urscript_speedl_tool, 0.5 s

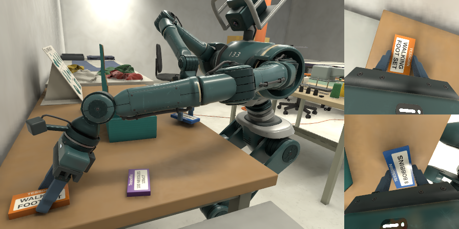R 66 285 848, 1 100 0, 69 0 73, 55. L -241 303 370, -50 83 -25, -44 1 90, 54. Base. Camera 319, 1 31 95, 100 -4 0

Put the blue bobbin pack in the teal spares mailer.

speedl(in_tool([0.052, -0.060, -0.164, 0.00, 0.00, -0.79]), a=5) # right
rq_move(150) # right
speedl(in_tool([0.000, 0.000, 0.000, 0.00, 0.00, 0.00]), a=5) # left
rq_move(153) # left
set_base([0.000, 0.000, 0.000])
